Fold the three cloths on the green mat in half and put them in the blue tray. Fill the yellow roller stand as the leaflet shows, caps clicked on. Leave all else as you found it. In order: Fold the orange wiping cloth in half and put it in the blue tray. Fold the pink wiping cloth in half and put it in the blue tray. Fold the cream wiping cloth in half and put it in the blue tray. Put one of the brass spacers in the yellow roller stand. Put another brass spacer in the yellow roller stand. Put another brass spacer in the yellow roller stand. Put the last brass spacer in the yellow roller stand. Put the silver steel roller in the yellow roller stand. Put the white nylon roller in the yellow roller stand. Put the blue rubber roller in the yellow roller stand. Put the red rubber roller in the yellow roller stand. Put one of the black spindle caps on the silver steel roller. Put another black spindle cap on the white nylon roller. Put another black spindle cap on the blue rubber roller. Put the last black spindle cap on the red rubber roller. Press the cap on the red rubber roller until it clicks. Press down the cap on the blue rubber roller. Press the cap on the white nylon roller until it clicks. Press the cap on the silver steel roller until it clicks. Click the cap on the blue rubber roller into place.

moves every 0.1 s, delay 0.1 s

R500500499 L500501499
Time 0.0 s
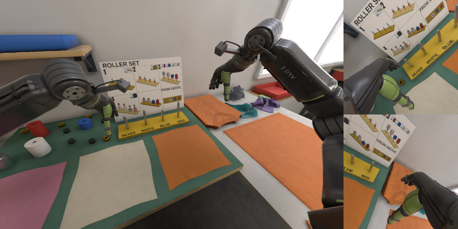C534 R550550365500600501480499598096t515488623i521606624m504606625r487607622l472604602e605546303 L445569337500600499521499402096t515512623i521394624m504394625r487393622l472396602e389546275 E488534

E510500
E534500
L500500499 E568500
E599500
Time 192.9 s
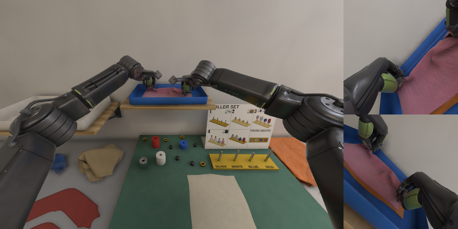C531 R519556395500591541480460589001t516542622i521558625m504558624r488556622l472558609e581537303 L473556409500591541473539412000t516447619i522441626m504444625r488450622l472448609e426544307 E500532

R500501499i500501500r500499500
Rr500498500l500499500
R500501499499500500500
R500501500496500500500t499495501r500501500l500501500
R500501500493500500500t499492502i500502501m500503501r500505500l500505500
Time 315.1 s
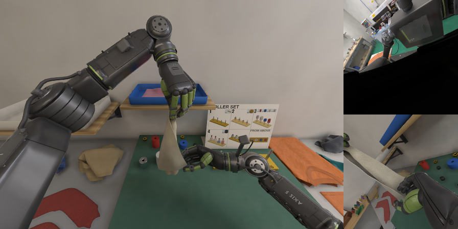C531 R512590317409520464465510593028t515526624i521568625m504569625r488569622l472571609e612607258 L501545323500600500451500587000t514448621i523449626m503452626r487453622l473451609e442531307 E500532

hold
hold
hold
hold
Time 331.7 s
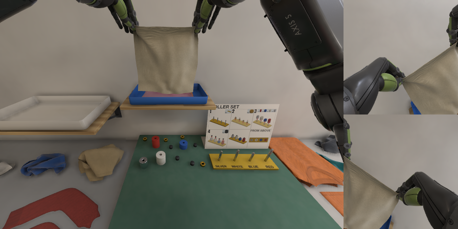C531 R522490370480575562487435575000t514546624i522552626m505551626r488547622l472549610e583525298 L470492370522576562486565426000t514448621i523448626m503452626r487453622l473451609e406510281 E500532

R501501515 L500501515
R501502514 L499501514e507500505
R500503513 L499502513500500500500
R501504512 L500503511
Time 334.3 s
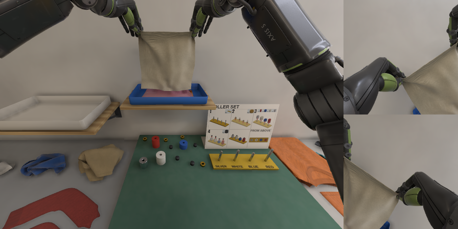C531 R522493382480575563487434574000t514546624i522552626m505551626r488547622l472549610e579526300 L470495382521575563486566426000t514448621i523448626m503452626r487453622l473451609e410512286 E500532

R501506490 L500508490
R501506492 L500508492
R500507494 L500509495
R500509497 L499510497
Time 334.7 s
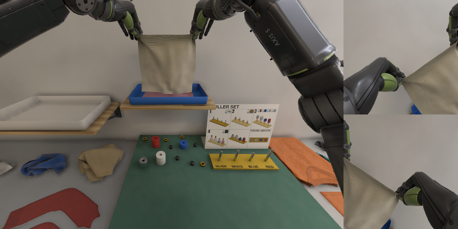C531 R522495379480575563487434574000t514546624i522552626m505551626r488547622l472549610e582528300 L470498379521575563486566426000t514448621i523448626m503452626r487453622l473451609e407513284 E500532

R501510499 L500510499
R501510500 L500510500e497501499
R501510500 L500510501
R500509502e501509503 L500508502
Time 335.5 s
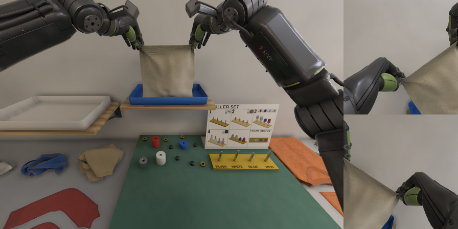C531 R522503383480576562487435575000t514546624i522552626m505551626r488547622l472549610e583534302 L470506383521576562486565425000t514448621i523448626m503452626r487453622l473451609e406516286 E500532

R501508512498500500500 L500507512499500500500
R500508512 L499509512498500500500
R500509511499500500500 L500509511
R501509510499500500500 L500510511499500500500
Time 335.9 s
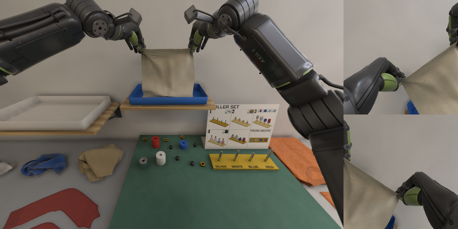C531 R522507388480577560487437576000t514546624i522552626m505551626r488547622l472549610e580535303 L470510388521577560486563424000t514448621i523448626m503452626r487453622l473451609e409518290 E500532

R501510510499500500500 L500510511499500500500
R501511511498500500500 L500510511498500500500
R501511511 L500511510
R501511510499500501500 L499511510499500500500
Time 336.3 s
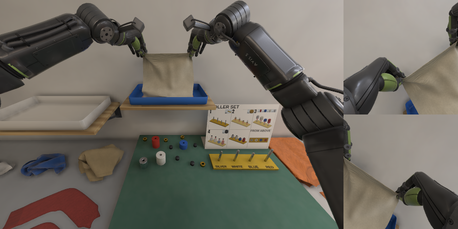C531 R522511394480579558487439578000t514546624i522552626m505551626r488547622l472549610e578536304 L470514394521579558486561422000t514448621i523448626m503452626r487453622l473451609e412520293 E500532

R500511510499500500500 L499512510499500500500
R501509508499500500500 L500509508499500500500
R501507505 L500506505
L500503501
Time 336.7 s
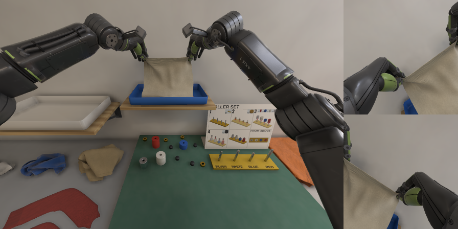C531 R522516398480580557487441579000t514546624i522552626m505551626r488547622l472549610e577537305 L470519398522580556485559421000t514448621i523448626m503452626r487453622l473451609e414522295 E500532

R501501499500500500500
hold
hold
hold
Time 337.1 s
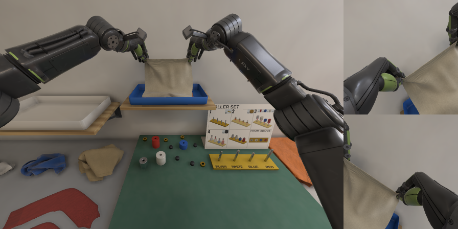C531 R522516399480580556487441579000t514546624i522552626m505551626r488547622l472549610e576537305 L470519399522580556485559421000t514448621i523448626m503452626r487453622l473451609e414522295 E500532

hold
hold
hold
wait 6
R501503503 L500504504499500500500
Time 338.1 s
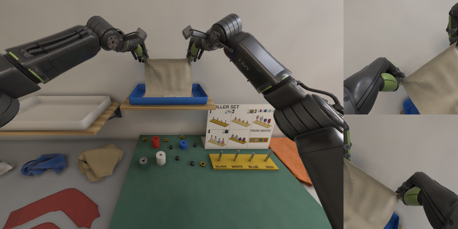C531 R522516399480580556487441579000t514546624i522552626m505551626r488547622l472549610e576537305 L470519399521580556486560421000t514448621i523448626m503452626r487453622l473451609e414522295 E500532

R501507509499500500500 L500508510e510501505
R500512513498500500500 L500512513499500500500
R501513514 L500513514498500500500
R501513512499500500500 L500513512
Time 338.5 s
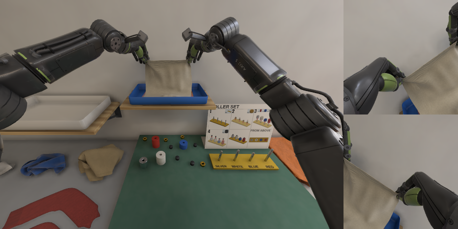C531 R522520403480581555487442581000t514546624i522552626m505551626r488547622l472549610e573538306 L470522403522581555485558420000t514448621i523448626m503452626r487453622l473451609e418523298 E500532

R501513509 L500513509
R500513504 L500513504500499500500
R501513501499500500500 L500513501
R501512497 L500511497500500500500
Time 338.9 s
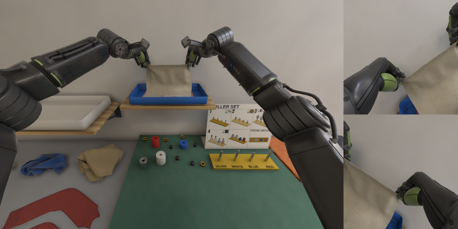C531 R522525407480582554487443581000t514546624i522552626m505551626r488547622l472549610e572540307 L471528407521582553486557419000t514448621i523448626m503452626r487453622l473451609e419526299 E500532

R501512493 L500511494
R501511491 L500512491
R500511490 L500512489
R500511489 L499511489
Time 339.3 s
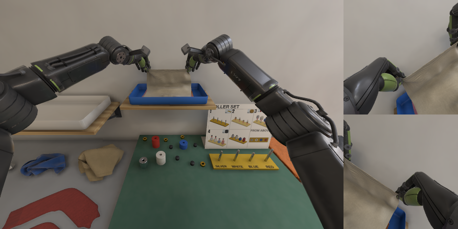C531 R522530405480582554487444582000t514546624i522552626m505551626r488547622l472549610e577544306 L471533405521582553486557419000t514448621i523448626m503452626r487453622l473451609e414527298 E500532

R500512489 L500511489
R501512488 L500511489
R501512487 L500511488
R501512487 L500511488e490500494
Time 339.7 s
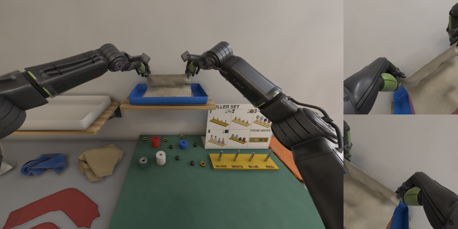C531 R522535400480582554487444582000t514546624i522552626m505551626r488547622l472549610e582548305 L470538400521582554486557419000t514448621i523448626m503452626r487453622l473451609e409529296 E500532

R500511488e507512499 L500512488
R500511489e506513499 L499511488
R500511490e507510498 L499511489
R500511490e507506498 L500511491499500500500
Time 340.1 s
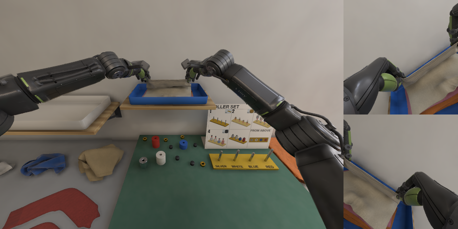C531 R522540396480582554487444582000t514546624i522552626m505551626r488547622l472549610e585553304 L470543396521582554486557419000t514448621i523448626m503452626r487453622l473451609e405530294 E500532

R501511491 L500512491
R501511491499500500500 L500511491499500500500
R500511492 L500510492
R500508494499500500500 L500508494499500500500
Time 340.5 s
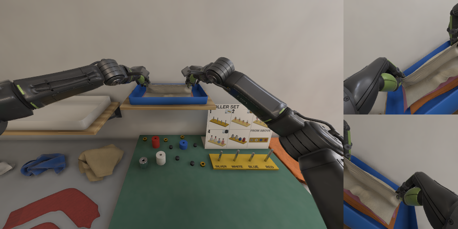C531 R522545392480582553487444582000t514546624i522552626m505551626r488547622l472549610e588556303 L470547392521582553486556418000t514448621i523448626m503452626r487453622l473451609e403531293 E500532

R500506495 L500505496
L500502497
hold
R501500499
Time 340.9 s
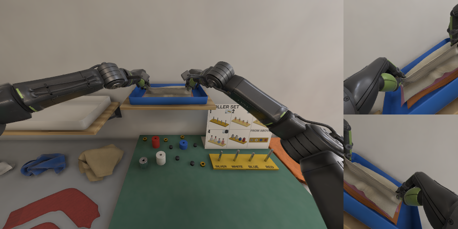C531 R522547391480583552487445582000t514546624i522552626m505551626r488547622l472549610e589557303 L470549391521583552486555418000t514448621i523448626m503452626r487453622l473451609e402532293 E500532

hold
L500501499
R500501497 L500502497
R500503495 L500503495
R501505494 L499505494
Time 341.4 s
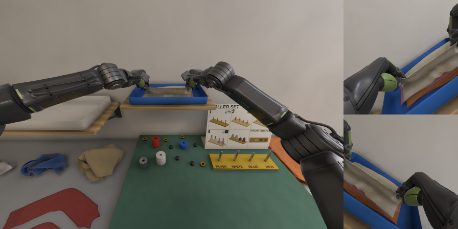C531 R522548390480583552487445582000t514546624i522552626m505551626r488547622l472549610e590557303 L470550390521583552486555418000t514448621i523448626m503452626r487453622l473451609e402532293 E500532

R501506493501500500500 L500506493501500500500
R500506493 L500506493
R500506493 L500506493
R500505494501500500500 L499505494
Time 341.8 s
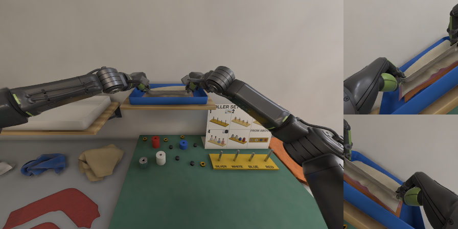C531 R522550388480582553487444582000t514546624i522552626m505551626r488547622l472549610e591559302 L470552388521582553486556418000t514448621i523448626m503452626r487453622l473451609e400534292 E500532

R501504495 L500503496501500500500
L500501497
L500501498
R500500499
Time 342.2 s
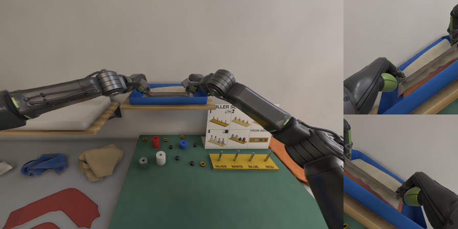C531 R522551387480582554488443581000t514546624i522552626m505551626r488547622l472549610e592560302 L470553387521582553486557419000t514448621i523448626m503452626r487453622l473451609e399535292 E500532

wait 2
Rt507540474i496473486 Lt507468478i495526487
Rt505530483i497479491m500490494r500502500l500502500 Lt505478486i495521490m502509494r500498500l500498500
Rt502509495i499495497m500499497r500507500l500506500 Lt503498498i497507496m501499498r500493500l499495500
Rt501492500i499505500m500505499r500507499l500508500 Lt501513503i498497499m501492499r500492500l501494500
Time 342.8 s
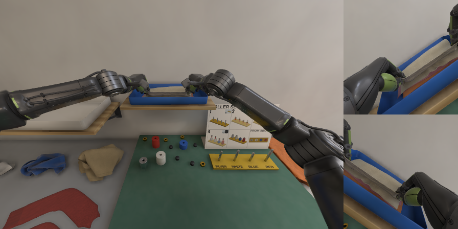C531 R522551387480582554487443582000t514546624i522553626m504551626r488550622l472551610e592560302 L470553387521582553486557419000t514448621i523448626m502451626r487450622l472449609e399535292 E500532

Rt501490500i499508500m500506499r500507500 Lt501516504i499494500m501490500r500492500l501494500
Rt502491501i499509500m500505500l500505500 L500500499500501500500t502520505i499496499m501492500l500494500
Rt501495501i500506499m500502500r500503500 Lt502523506i497497499m501493500r500498500
Rt500500501i500499499 Lt502521505m502496500
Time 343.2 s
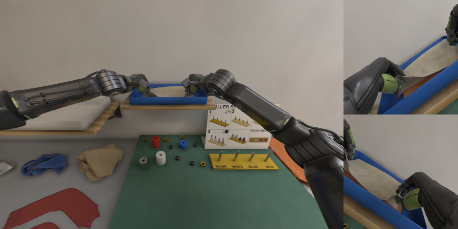C531 R522551387480582554488443582009t515535624i521561626m504558625r488557622l472559610e592560302 L470553387522582553485556419007t515464624i521442625m504441625r487443622l473441609e399535291 E500532

Rt500499500i500499499m500502500r500503500l500503500 Lt500505501i499498500m501498500r500497500l500497500
Lt499497500m500500501
R500499498 L500499498t499495499i501499501r500498500
hold
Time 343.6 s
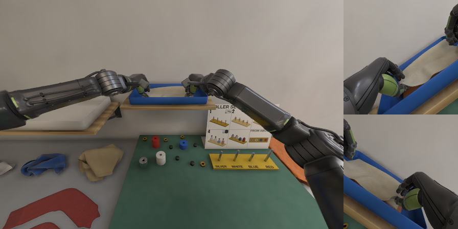C531 R522551387480582554487443582010t515535624i521559625m504560625r488560622l472562610e592560302 L470553387522582553485556419012t515467625i521440625m504440626r487440622l473438609e399534291 E500532

R500500499t500497500i500502500m500502500r500503500l500503500 Lt500501499i500498500m500498499r500498500l500497500
Li500498500
R500500499 Lm500498500r500498500
hold
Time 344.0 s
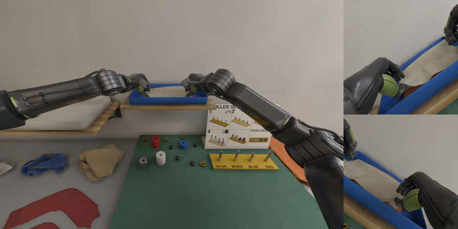C531 R522551387480582554487443582015t515532624i521561625m504561625r487562622l472565610e592560302 L470553387522582553485556419015t515468624i521439626m504438625r487438622l472436609e399534291 E500532

Rt500497500i500503500m500503500r500502500l500502500 Lt500503500i500497500m500497500r500497500l500497500
hold
Rt500498500r500502500 L501500499
hold
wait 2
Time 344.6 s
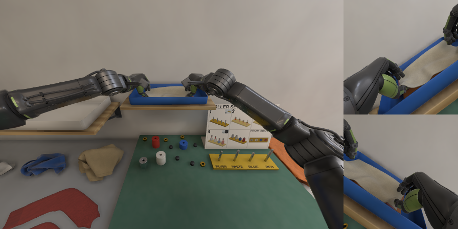C531 R522551387480582554487443581020t515529624i521564625m504564625r487565622l472566610e592559302 L470553387522582553485556419020t515471624i521436625m504435625r487435622l472433609e399534291 E500532

R500499498t500499500i500501500m500501500r500501500l500501500 L499499498i500499500r500499500
R501498497t500498500i500502500m500502500r500502500l500502500 L499498497t500502500i500498500m500498500r500498500l500498500
R502496495 L499496495
R502494494t500498500i500502500m500502500r500502500l500503500 L498494494t500503500i500498500m500498500r500498500l500498500
R502492493 L498492493
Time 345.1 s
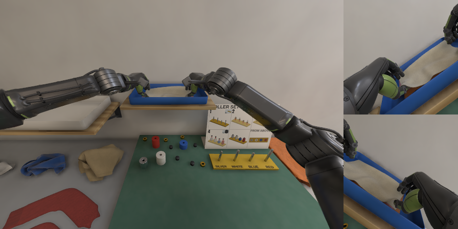C531 R523549386480582554488443581024t515527624i521566625m504566625r487567622l472569610e593559301 L470551386522582553485556419024t515473624i521434625m504434625r487433622l472431609e398534290 E500532

R502491492t500498500i500502500m500502500r500502500 L498490492i500498500m500498500r500498500l500498500
R503488490499500500500 L498488490499500500500e498491494
R503485489498500500500t501498500i500502500m500502500r500502500l500502500 L498485488t500501500m500498500r500498500l500498500e498489493
R503481487498500500500i500501500r500501500 L498481486498500500500i500499500r500499500e498488492
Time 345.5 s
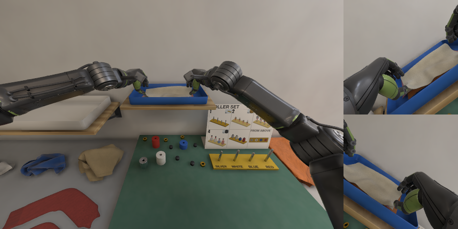C531 R523543382480583553487444582028t515526624i521568625m504568625r487569622l472571610e594555301 L469545382522582552485556418027t515474624i521432626m504431625r487431622l472429609e397530288 E500532

R503479485497500500500i500501500 L497479485497500500500t500502500
R502482487t500499500 L497482488497500500500
R501488491498500500500 L499488491498500500500
R501494495 L500494495
